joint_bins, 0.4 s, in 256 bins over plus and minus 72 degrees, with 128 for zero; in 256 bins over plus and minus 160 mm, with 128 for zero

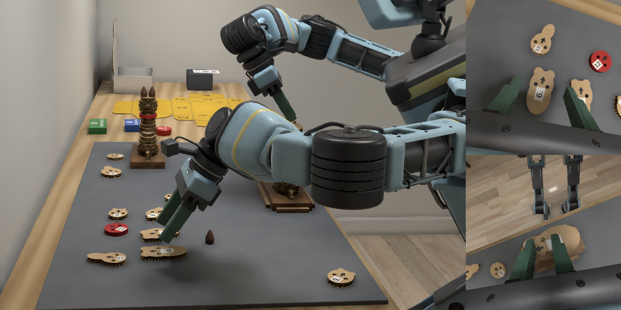R joints 139 11 -93 80 -43 109 -114, 415 -26 208, -55 -9 -83, -17 99 0, 24. L joints 127 59 -99 112 -123 78 82, 585 339 66, 50 22 -84, 40 -92 0, 64. Torso joints 327. Base. Camera 272 1290 515, 19 -94 -30, -98 -21 4

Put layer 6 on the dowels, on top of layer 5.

126 128 118 132 127 119 123 56 128 128 128 128 128 128 128 148 128 128 128 128
